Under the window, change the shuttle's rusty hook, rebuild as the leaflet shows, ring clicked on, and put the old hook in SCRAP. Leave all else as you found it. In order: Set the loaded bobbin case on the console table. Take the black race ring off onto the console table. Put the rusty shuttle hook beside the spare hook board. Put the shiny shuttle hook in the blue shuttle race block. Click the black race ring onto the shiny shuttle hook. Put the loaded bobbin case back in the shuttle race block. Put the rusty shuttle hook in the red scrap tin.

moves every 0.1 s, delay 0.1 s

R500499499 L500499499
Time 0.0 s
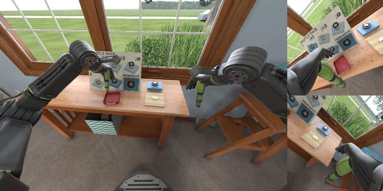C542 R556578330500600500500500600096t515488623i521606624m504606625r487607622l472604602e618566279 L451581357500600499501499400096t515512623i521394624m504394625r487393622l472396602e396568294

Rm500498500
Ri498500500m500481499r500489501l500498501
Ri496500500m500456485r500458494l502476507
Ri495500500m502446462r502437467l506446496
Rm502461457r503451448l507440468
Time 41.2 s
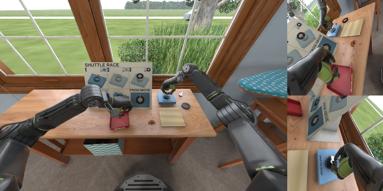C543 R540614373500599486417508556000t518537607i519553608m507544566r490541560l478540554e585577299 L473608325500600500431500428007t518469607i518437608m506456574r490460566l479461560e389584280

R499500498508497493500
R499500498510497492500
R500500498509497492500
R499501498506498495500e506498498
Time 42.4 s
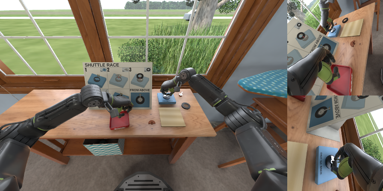C543 R540617374514598511416506554000t518537607i519553608m507544567r490542560l479540555e591580295 L473608325500600500431500428007t517469607i518437608m506456574r490460566l479461560e389584280

R501502497509500500500
R500501498505500500500
hold
hold
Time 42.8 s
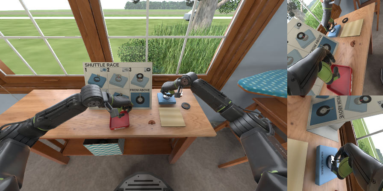C543 R540617373514597522416500554000t518537607i519553608m507544567r490542560l479540555e596583291 L473608325500600500431500428007t518469607i518437608m506456574r490460566l479461560e389584280

Rt501502499i501498499
Rt500501500i500499500
Rt500499500i500501500
Rt500496500i499503500
Rt500494501i499506500
Rt500494500i499508500m500500502r500500502l500500502
Rt500498500m500499504l500499503
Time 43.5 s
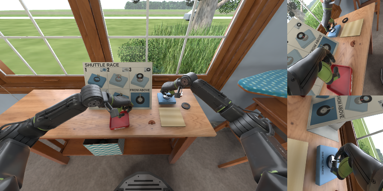C543 R540618373514597522416500554002t518533607i519556608m507544567r490542560l479540555e596583291 L473608325500600500431500428007t518469607i518437608m506456574r490460566l479461560e389584280

Rr500500502
Rm499500504r500500502l501499502
Rr500500502
Rl500500502
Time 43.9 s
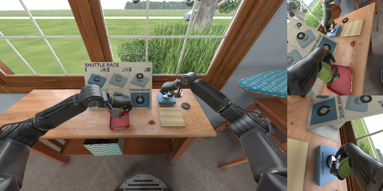C543 R540618373514597522416500554006t518531607i518562608m507543572r490541563l479539558e596583291 L473608325500600500431500428007t518469607i518437608m506456574r490460566l479461560e389584280

Rm500500501r500499501
Rm500500501r500499501l500500501
R500498499t499494500i499506500r500499501
R500495499t498484503i497517502
R500490499t497482509i498518508r500500501
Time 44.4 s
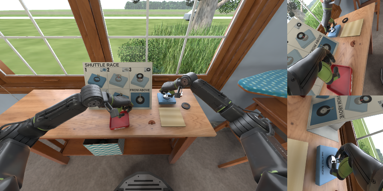C543 R540617373514597522416500554012t517528607i517566608m506543574r490540565l478539560e596583291 L473608325500600500431500428007t517469607i518437608m506456574r490460566l479461560e389584280

R502486498t497485509i499513508
R506484496500501500500i500508506
R512488493498505502500t499496502
R517493491497510504500
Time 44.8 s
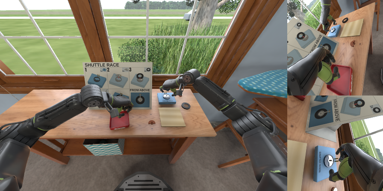C543 R542612372514597521417500555039t514510616i515584617m506543574r490540566l478539560e597581291 L473608325500600500431500428007t518469607i518437608m506456574r490460566l479461560e389584280

R523497488496513505500t501499500
R527498485495514505500
R529499484495514505500
R529498485496514505500
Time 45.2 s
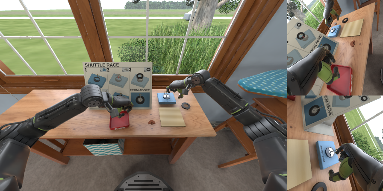C543 R552611366510599513429498571041t515509617i515585618m506543574r490540566l478539560e604581285 L473608325500600500431500428007t518469607i518437608m506456574r490460566l479461560e389584280

R528498485495514504500
R528498485495515504500
R528499485495515505500
R525499486496513505500
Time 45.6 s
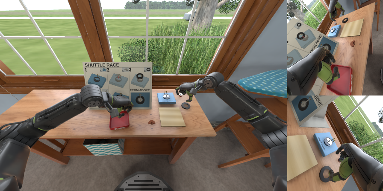C543 R564611360505600504447499585041t515508617i515585618m506543574r490540566l478539560e612580276 L473608325500600500431500428007t518469607i518437608m506456574r490460566l479461560e389584280

R519505489497509503500
R512510493498505502500
R505511497
R501509499500501500500
